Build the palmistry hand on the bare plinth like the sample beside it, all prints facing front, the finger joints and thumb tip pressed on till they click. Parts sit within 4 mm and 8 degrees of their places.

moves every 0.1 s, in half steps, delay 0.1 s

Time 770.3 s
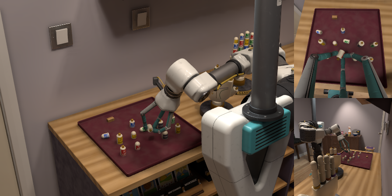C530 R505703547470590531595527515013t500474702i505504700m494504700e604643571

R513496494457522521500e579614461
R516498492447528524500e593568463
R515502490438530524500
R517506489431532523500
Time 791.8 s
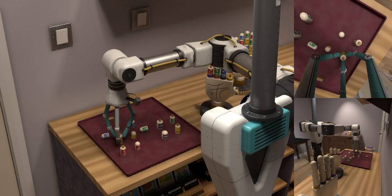C530 R474711546500600500412500452020t500484700i515508700m486508700e564637565

Rt500516494i480489491m520489491
Rt500519492i476487489m524486489
Rm523486490
Rt500517494
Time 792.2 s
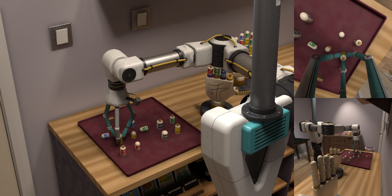C530 R474711546500600500412500452015t500487698i513507699m488508699e564637565

hold
hold
R501474497
R505448502
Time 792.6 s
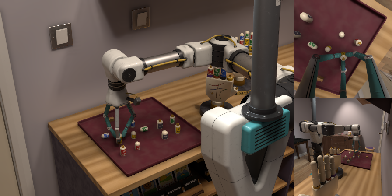C530 R474711546500600500412500452015t500487698i513508699m488508699e564637565

R527420514500506500500e528456511
R554408524500514500500
R582408540500524500500
R602416548499528498500
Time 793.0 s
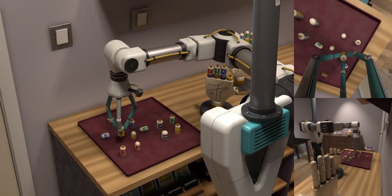C530 R477702548500600500411500454015t500488698i513508699m488508699e568631567

R612422554499530498500
R614424555499532498500e616466518
R616426554500532500500e620464512
R616426554500532500500
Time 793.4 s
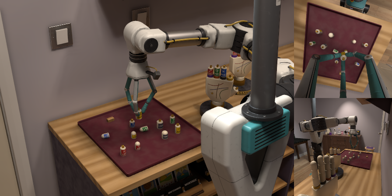C530 R494689556500600500405500469015t500488698i513508699m488508699e585626570

R616426554499532498500
R615426557499532498500
R615426557501532497500
R616426554501532497500
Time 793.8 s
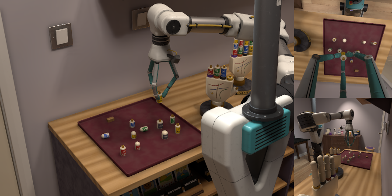C530 R513678566499600500401499486015t500488698i513508699m488508699e604620571

R616424554501532497500
R616426554499532498500e596480477
R614426555499532498500e592480474
R617430556499532498500
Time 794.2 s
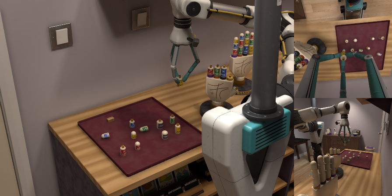C530 R532666575500600500400500504015t500488698i513508699m488508699e620617568

R621438559502532499500e591478464
R623450560500532500500e591490464
R629466561500532500500e589502463
R630482560500532500500e586516462
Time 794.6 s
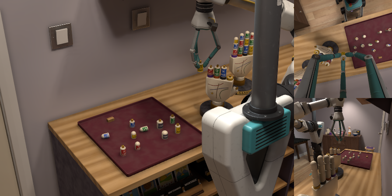C530 R551656584500600500402500522015t500488698i513508699m488508699e635614562

R629496561501532497500
R621504559501530497500
R596518544501524497500
R563528529502516499500
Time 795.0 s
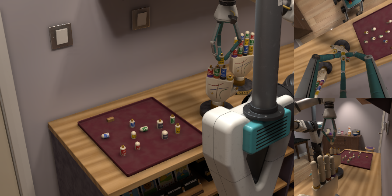C530 R572655594499600499408500539015t500488698i513508699m488508699e648617556

R533526513
hold
hold
hold
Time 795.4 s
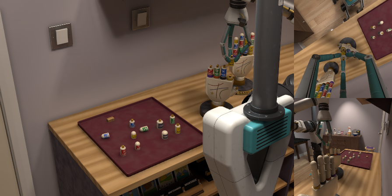C530 R580659598500600500411500545015t500488698i513508699m488508699e653620553

hold
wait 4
R499510489501512502500
R499524480504522504500
R501536479
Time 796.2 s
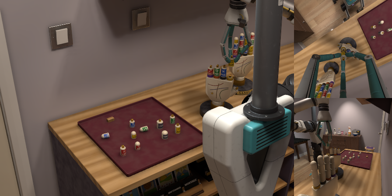C530 R580659598500600500411500546015t500488698i513508699m488508699e653620553

R502540486502514504500
R499536494t500515494i476487489m524486489
R498532496
R498526496500500500500
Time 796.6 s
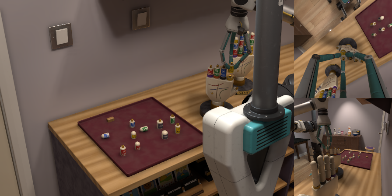C530 R580666596498600502416497554015t500488698i513508699m488508699e657623551

R500526496
R500528496
R501534497
R499530498t500515495i477488490m523487490
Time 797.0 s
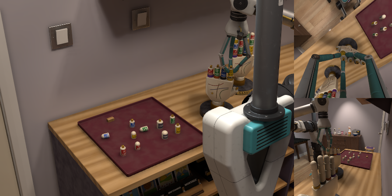C530 R580669596498600502416497554014t500487697i512508698m488507699e658624551

Rt500517495i478487491
R499520498
R499506498
R499502498
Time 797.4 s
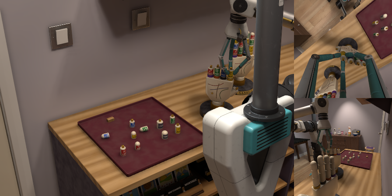C530 R580671596498600502416497554014t500487698i512507698m488507698e658625551

R499498498
R500496496
R500498496
hold
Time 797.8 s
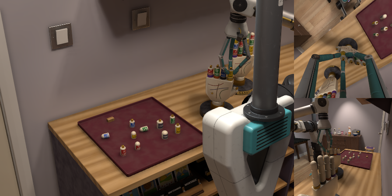C530 R580670596498600502416497554015t500487698i512507698m488507698e658625551

Ri477486490m523486490
hold
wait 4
Rt500508498i488493496m512493496
Rt500500499i500500501m500500501
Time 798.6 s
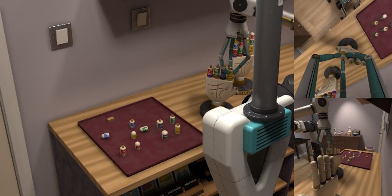C530 R580670596498600502416497554016t500486698i513508699m487508699e658624551

Rt500499500i501500500m499500500
Rt500499500i501501500m499501500
Rt500498500i501501499m499501499
Rt500497500i502501500m498501500
Ri503501500m498501500
Ri502501500m498501500
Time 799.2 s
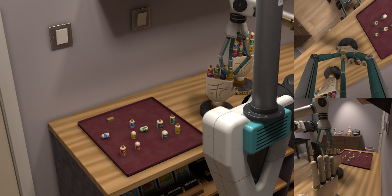C530 R580671596498600501416497554021t500484698i515509699m485509699e658625551

R498484496t500498501i502501500m498501500
R498464496t500497501m498501500
R482444487502496499500
R459432471502488499500i501500501e469472518
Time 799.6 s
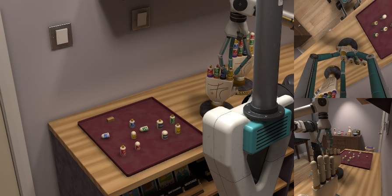C530 R580669596498600501416497554027t500481699i517510699m483510699e657624551

R430444452500480500500t500499500e455470527
R409470438499472498500e448472530
R399510432499468498500e446482531
R399544432499466498500e452494528
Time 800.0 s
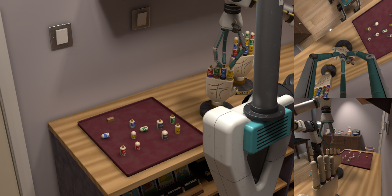C530 R571661591498600502411497546029t500479699i518510700m482511699e651620555

R405568433499466498500
R408582436500466500500
R411588437500466500500
R412588439498466501500
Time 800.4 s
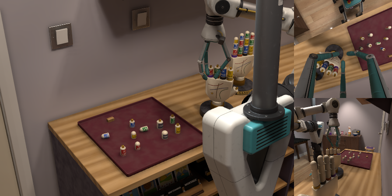C530 R556669581500600501404499529029t500479699i518510700m482511699e643619560

R412588439498466501500
R412588439497466499500e434520528
R413588441499466498500
R415584442500468500500
